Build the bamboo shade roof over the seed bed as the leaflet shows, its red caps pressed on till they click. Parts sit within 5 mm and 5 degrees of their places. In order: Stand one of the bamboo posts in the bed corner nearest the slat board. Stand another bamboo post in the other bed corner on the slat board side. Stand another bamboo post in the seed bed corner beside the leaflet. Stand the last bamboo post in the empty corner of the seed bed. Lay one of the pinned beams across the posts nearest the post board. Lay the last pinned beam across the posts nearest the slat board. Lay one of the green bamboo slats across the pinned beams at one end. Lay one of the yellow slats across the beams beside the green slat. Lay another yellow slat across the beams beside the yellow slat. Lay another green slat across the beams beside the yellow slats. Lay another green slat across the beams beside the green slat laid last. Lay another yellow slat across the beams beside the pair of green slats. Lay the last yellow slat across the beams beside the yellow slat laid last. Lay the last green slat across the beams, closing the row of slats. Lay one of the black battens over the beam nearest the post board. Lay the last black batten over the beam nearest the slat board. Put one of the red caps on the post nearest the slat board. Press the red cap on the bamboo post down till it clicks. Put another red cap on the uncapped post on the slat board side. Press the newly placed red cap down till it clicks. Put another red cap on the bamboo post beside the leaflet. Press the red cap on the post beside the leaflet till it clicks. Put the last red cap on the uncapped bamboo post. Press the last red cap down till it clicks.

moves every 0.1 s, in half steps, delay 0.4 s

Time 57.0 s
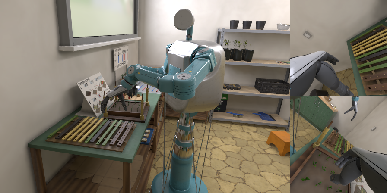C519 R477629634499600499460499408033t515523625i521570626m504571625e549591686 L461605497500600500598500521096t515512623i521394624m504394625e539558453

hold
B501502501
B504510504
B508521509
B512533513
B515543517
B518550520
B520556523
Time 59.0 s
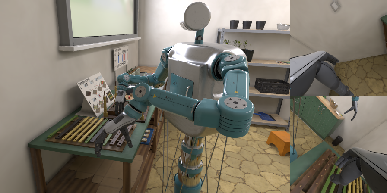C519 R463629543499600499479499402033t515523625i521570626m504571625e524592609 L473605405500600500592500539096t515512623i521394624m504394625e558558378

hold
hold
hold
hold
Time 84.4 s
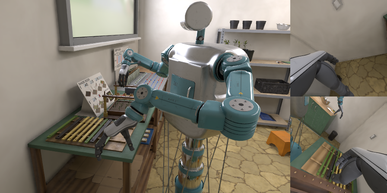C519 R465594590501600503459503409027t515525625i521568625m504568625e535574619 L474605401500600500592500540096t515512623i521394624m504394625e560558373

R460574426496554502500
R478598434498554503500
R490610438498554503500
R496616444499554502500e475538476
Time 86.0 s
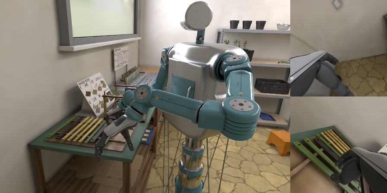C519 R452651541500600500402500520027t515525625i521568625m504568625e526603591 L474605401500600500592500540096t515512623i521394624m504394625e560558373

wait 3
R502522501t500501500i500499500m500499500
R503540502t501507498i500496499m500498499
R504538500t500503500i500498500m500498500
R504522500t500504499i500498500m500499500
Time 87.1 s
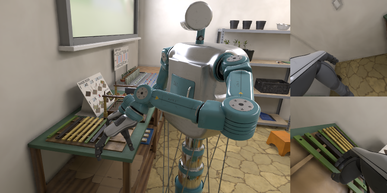C519 R452658541501600500402501521021t516530624i521565625m504567625e528604589 L474605401500600500592500540096t515512623i521394624m504394625e560558373

Rt501511497
Rt501509497m500497499
Rt500505499i500495499m500498500
Rt500502499i500497499m500499500
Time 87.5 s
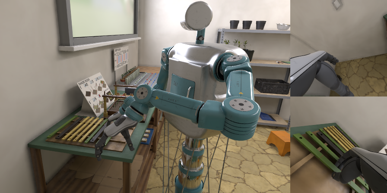C519 R453660541500600500402500521017t515532623i521564625m504565625e529605588 L474605401500600500592500540096t515512623i521394624m504394625e560558373

Rt500501500i500498500
Rt500501500
Rt500505501i500495500m500494500
Ri501495500
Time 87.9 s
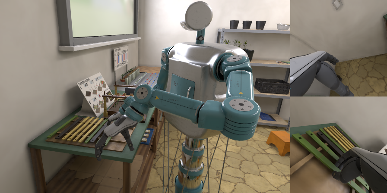C519 R453660541500600500402500521014t515534623i521563625m504564624e529605588 L474605401500600500592500540096t515512623i521394624m504394625e560558373

Rm500495500
Ri501495500
Rt500506499i500494499m500497499
hold
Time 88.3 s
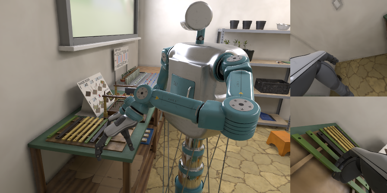C519 R453660541500600500402500521016t515532624i521562625m504563625e529605588 L474605401500600500592500540096t515512623i521394624m504394625e560558373

hold
hold
hold
hold
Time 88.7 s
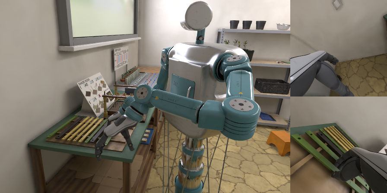C519 R453660541500600500402500521014t515532626i523561627m504562626e529605588 L474605401500600500592500540096t515512623i521394624m504394625e560558373

R502478501e492494509
R499446502e486490515
R483410509e474484522
R470388515500498500500m500496500e459478522
R462376522e448470525
R460374530502496501500
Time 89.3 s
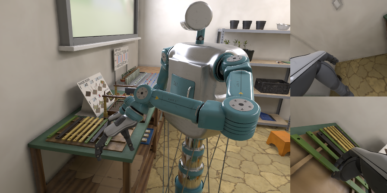C519 R454659541500600500402500521014t515531626i523560626m504561626e529604589 L474605401500600500592500540096t515512623i521394624m504394625e560558373

R461374540m500495499
R466376547500496500500
R472382560
R481390577
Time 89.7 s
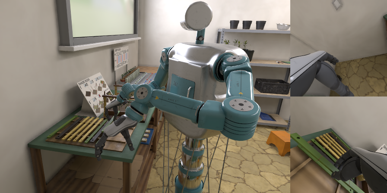C519 R448637544500600500402500520014t515531626i523560626m504561627e521600594 L474605401500600500592500540096t515512623i521394624m504394625e560558373

R496412597
R515440613501502498500
R533478621
R546508624502504501500
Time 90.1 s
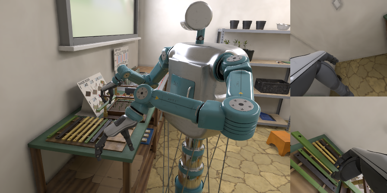C519 R441611554500600500401500517014t515531626i523560626m503560627e511591600 L474605401500600500592500540096t515512623i521394624m504394625e560558373

R558528624502504501500
R565532619503504499500
R574532615
R582528610
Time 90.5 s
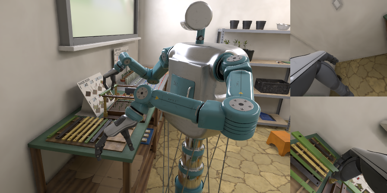C519 R443598576500600499402500518014t515531626i523560626m503560627e519585609 L474605401500600500592500540096t515512623i521394624m504394625e560558373

R591524602
R598518594500500500500
R607512586500496500500
R611508579501494498500
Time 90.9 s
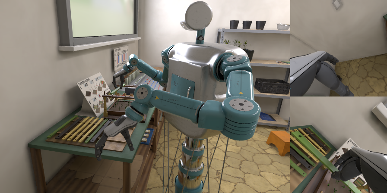C519 R456604601500600500402500519014t515531626i523560626m503560627e543590608 L474605401500600500592500540096t515512623i521394624m504394625e560558373

R606508564501494498500
R589512550501494498500
R557516529e532500477
R525516512
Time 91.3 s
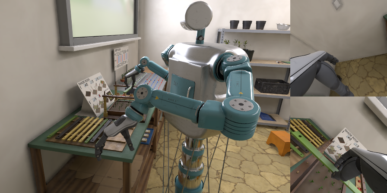C519 R477608621499600499402500519014t515531626i523560626m503560627e564590602 L474605401500600500592500540096t515512623i521394624m504394625e560558373

R505512503500500500500
R500506500
R500504500
hold
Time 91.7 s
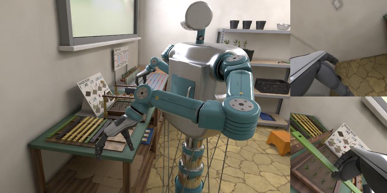C519 R495610632500600500401500515014t515531626i523560626m503560627e576587596 L474605401500600500592500540096t515512623i521394624m504394625e560558373

hold
hold
hold
R497508498507500500500
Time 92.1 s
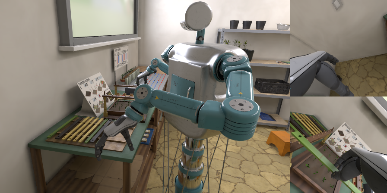C519 R496612632500600500401500515014t515531626i523560626m503560627e577588595 L474605401500600500592500540096t515512623i521394624m504394625e560558373

R495514497514502499500
R498516496513502498500
R498516499
R500516500
R500514500
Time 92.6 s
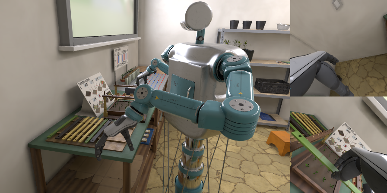C519 R496612632500600500401500515014t515531626i523560626m503560627e577588595 L474605401500600500592500540096t515512623i521394624m504394625e560558373

R500510500
hold
hold
hold
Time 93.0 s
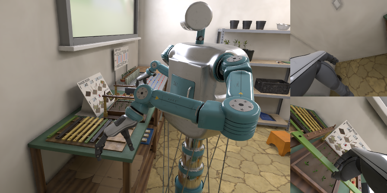C519 R495616632501600507401500516014t515531626i523560626m503560627e577590592 L474605401500600500592500540096t515512623i521394624m504394625e560558373

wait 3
R500502500t500504499i500498499m500498499
Rt501500500i500499500m500499500
Rt500499500i500501500m500501500
Rt500499500i500502500m500502500
Rt500498500i500503500m500503500
Rt500497500i500503500m500503500
Rt500496499i499505500m500505499
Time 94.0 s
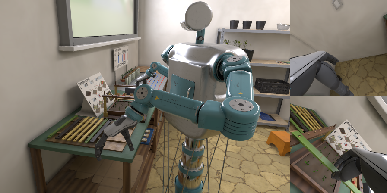C519 R495618632501600507401500516016t515529626i523560626m503560627e577590592 L474605401500600500592500540096t515512623i521394624m504394625e560558373

Rt500499499i499503500m501503499
Rt500501499
Rt500502499i499500499m500500499
Rt500502499
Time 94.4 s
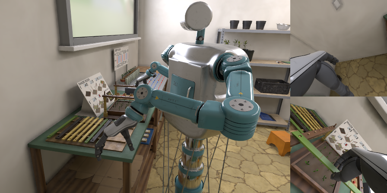C519 R495618632501600507401500516021t515527626i523563626m503563627e577590592 L474605401500600500592500540096t515512623i521394624m504394625e560558373

hold
R500484500
R500460500
R479442488
R445440468
R412452449
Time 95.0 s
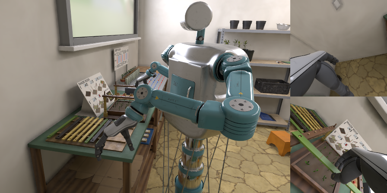C519 R495618632501600507401500516022t515528624i521565625m504565625e577590592 L474605401500600500592500540096t515512623i521394624m504394625e560558373

R392472435
R386486426
R386494422499502502500
R387498420496502502500
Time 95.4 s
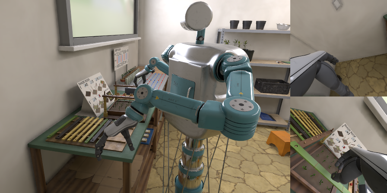C519 R493609630501600507401500516022t515528624i521565625m504565625e574588598 L474605401500600500592500540096t515512623i521394624m504394625e560558373

R388504418495502501500
R391516418495502501500
R395528418496502502500
R398542420496502502500
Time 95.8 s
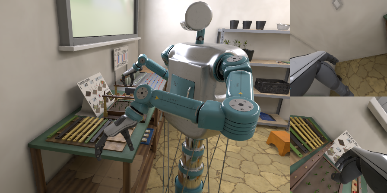C519 R468604614501600507401500516022t515528624i521565625m504565625e555588607 L474605401500600500592500540096t515512623i521394624m504394625e560558373

R399554423496502502500
R401562424496502502500e412514460
R404568426496502502500e417522444
R407574425e422528431
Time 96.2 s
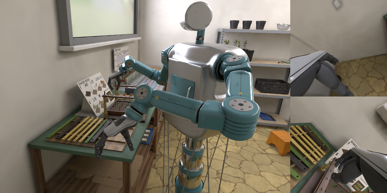C519 R445607597501600504402500518022t515528624i521565625m504565625e532587610 L474605401500600500592500540096t515512623i521394624m504394625e560558373

R408578428496500502500
R409582426
R411584427497500501500
R412584428497500501500
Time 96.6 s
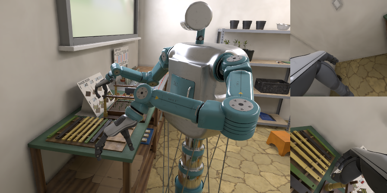C519 R424619581501600503402500520022t515528624i521565625m504565625e513589603 L474605401500600500592500540096t515512623i521394624m504394625e560558373

R416584430496500502500
R434574443
R459558460
R479540476
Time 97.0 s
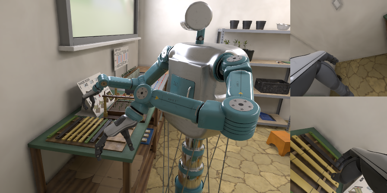C519 R405635567501600502402501521022t515528624i521565625m504565625e497593586 L474605401500600500592500540096t515512623i521394624m504394625e560558373

R494524487
R499512495
R501508498
hold
